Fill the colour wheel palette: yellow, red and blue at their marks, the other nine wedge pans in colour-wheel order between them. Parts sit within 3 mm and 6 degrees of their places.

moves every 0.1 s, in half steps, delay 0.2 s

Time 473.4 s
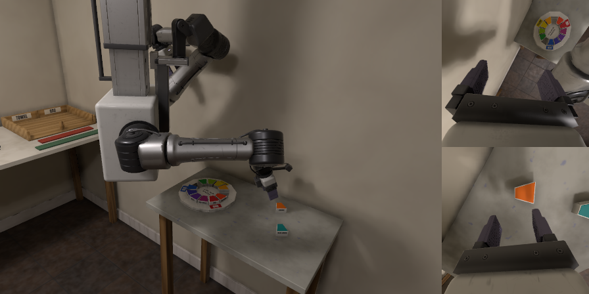C524 R566671517536593510520503402059e536587444 L449562599550587501471518406094e493525552

R522516497497508497500
R512510498499504498500
hold
hold
hold
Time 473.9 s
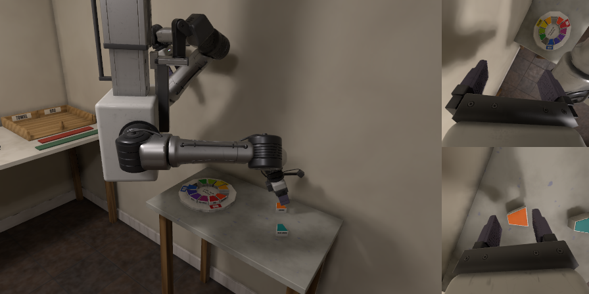C524 R575675515539592504509500400059e536590446 L449562599550587501471518406094e493525552

R500516500
R500530500
R498534501
R498528501500500500479
R500520500
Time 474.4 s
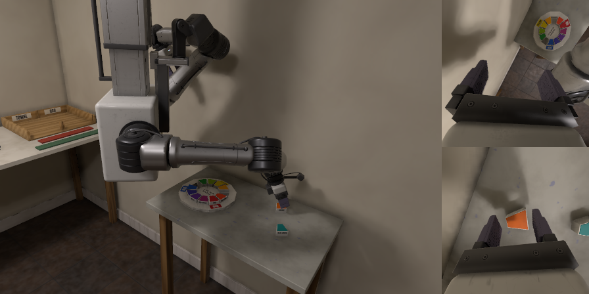C524 R575680515539592504509501400059e536593447 L449562599550587501471518406094e493525552

R500514500
hold
hold
hold
R500500500
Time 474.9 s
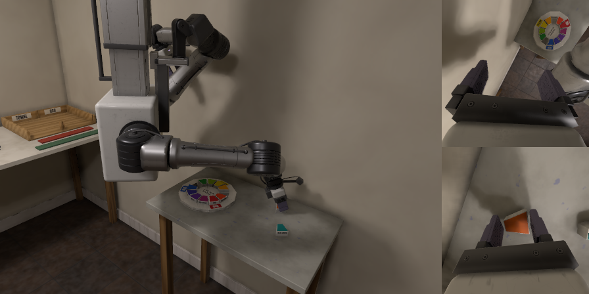C524 R575683515539592504509501400044e536596448 L449562599550587501471518406094e493525552

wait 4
R500484500499500498490e501482502
R500466500
R496452501500498500500
R487448504499492503500
R466450511498480501500
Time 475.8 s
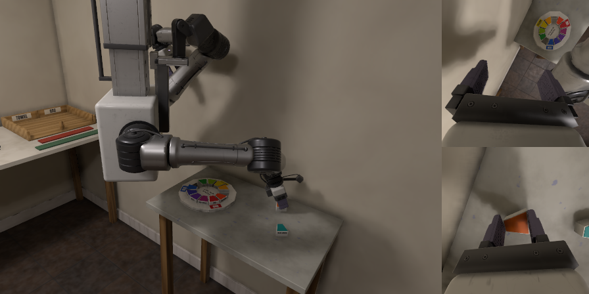C524 R574678515539592504509500400044e536591447 L449562599550587501471518406094e493525552

R444458521500466500500
R417470529500450500500
R398480536500438500500
R387490539500432500500
R384498538501432502500e497482511
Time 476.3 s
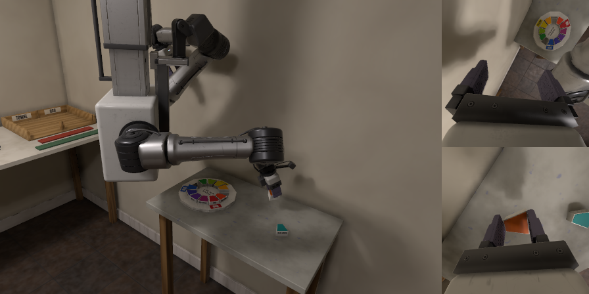C524 R560667520536592515539500408044e535581443 L449562599550587501471518406094e493525552

R384500538501432502500
R386502537500432500500
R394506535500438500500
R405512531500444500500
R424518525501454502500
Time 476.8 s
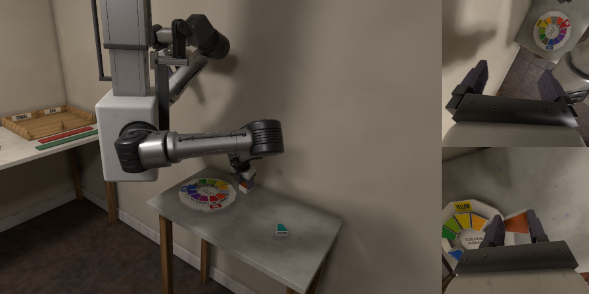C524 R529666530521592534586500449044e535578449 L449562599550587501471518406094e493525552

R443520519501466502500
R461520511500478500500
R477520506500486500500
R489514504
R496508501500498500500
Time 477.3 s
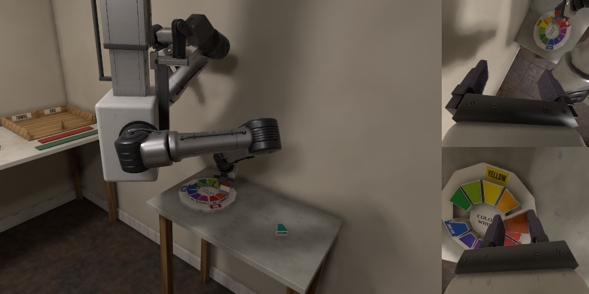C524 R513671535508592539598500480044e535582456 L449562599550587501471518406094e493525552

R498504501
hold
hold
hold
R502508499
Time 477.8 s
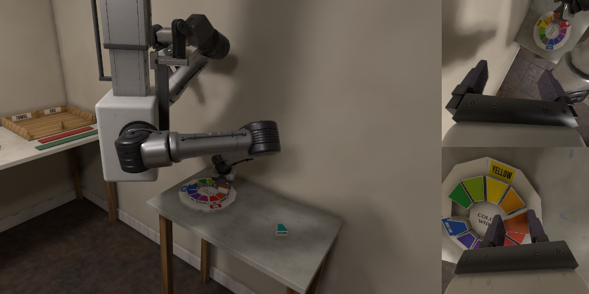C524 R511673535507592539598500482044e535583456 L449562599550587501471518406094e493525552

R502518499500498500500e500508506
R502524499
R502522499
R500520500
R500516500
R500514500
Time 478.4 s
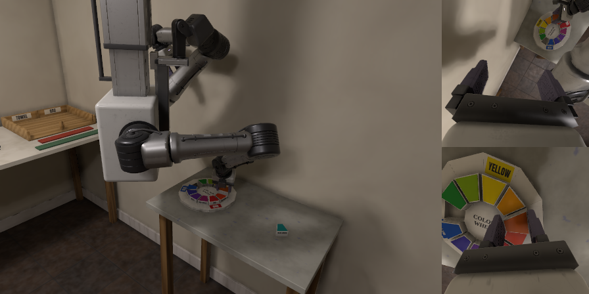C524 R512678535507592539598500482044e535587457 L449562599550587501471518406094e493525552

R500510500
R500506500
hold
hold
R500502500500500500515
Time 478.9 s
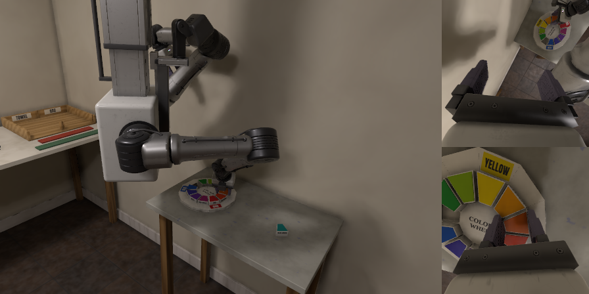C524 R512681535507592539598500483044e535589458 L449562599550587501471518406094e493525552

hold
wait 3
R500500500
hold
hold
hold
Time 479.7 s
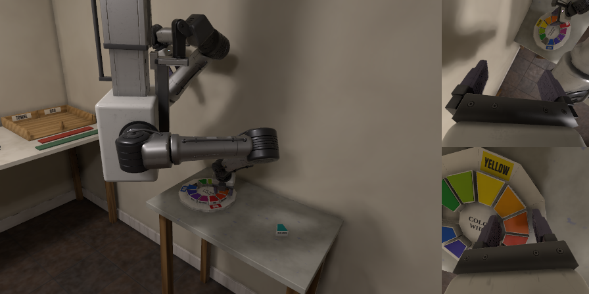C524 R512681535507592539598500482059e535589458 L449562599550587501471518406094e493525552

hold
R500484500
R501466497500502500500
R511452490497508499500
R522448478496516499500
R541454459496528499500
R557464443495538497500
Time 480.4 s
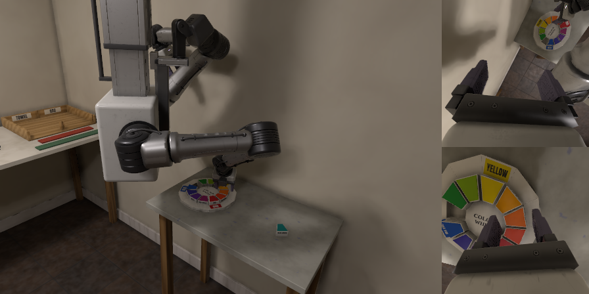C524 R514672533509592537597499476059e535581455 L449562599550587501471518406094e493525552

R573480428495550497500
R584492417495558497500e497490427
R589502412497560499500e495496426
R589502412499560498500
R587502412501560497500
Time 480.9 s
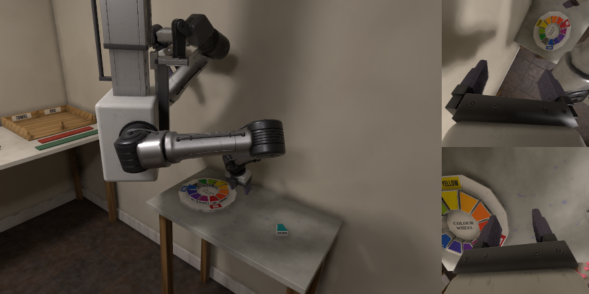C524 R534667514525593525576497436059e534576436 L449562599550587501471518406094e493525552

R585502413501560497500
R585510413501558497500e488538424
R583518414504558499500
R575524421504552499500
R564522437503542497500
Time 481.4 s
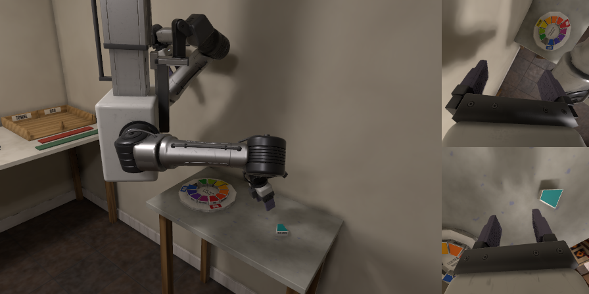C524 R557669490536593509531498405059e531583417 L449562599550587501471518406094e493525552

R546522455503530497500
R530518469502522499500
R515514482502512499500
R508508491502506499500
R503504497500502500500
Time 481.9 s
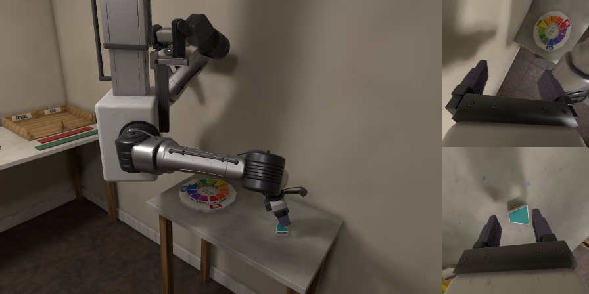C524 R568674479539592502505500400059e530588412 L449562599550587501471518406094e493525552

hold
hold
hold
R500516500
R500530500
R498534501
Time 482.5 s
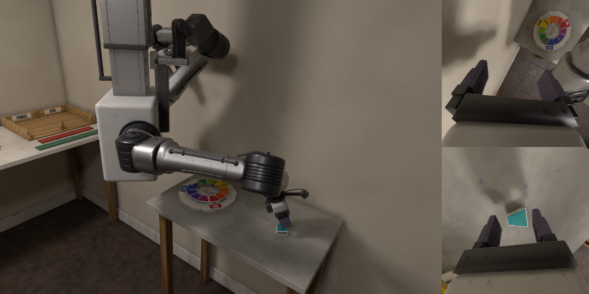C524 R569675478539592501504500400059e530589412 L449562599550587501471518406094e493525552

R500528500500500500479
R500520500
R500512500
hold
R500502500
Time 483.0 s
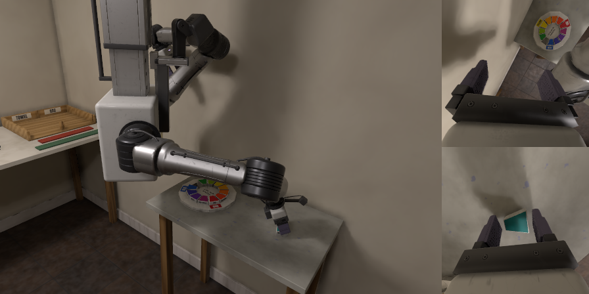C524 R569682478539592501504500400051e530594413 L449562599550587501471518406094e493525552

hold
hold
R500484500500500500490
R498468501500500500490
R497452503500504500490
R489448510500510500500
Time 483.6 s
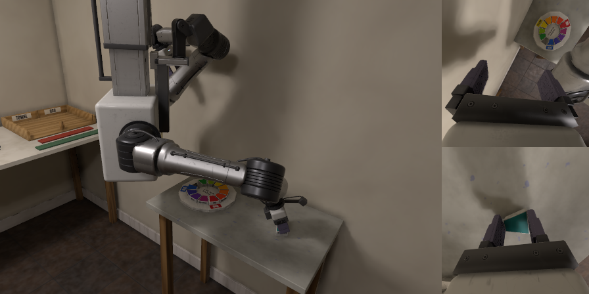C524 R569680478539592501504500400044e530592412 L449562599550587501471518406094e493525552

R472450524500522500500e504468520
R449458538500536500500 Le500500500
R426468556500556500500
R410478572500570500500
R399494577500576500500
